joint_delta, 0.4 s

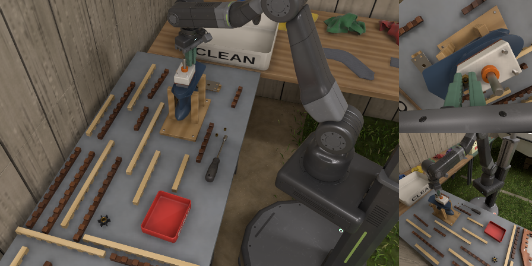R joints -9 40 66 0 74 -168, 634 22 265, -1 0 -100, 6 100 0, 9. Torso joints 439. Base. Camera -104 866 1115, 43 -52 -74, -77 -64 0

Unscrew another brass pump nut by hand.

R500500499500501483515
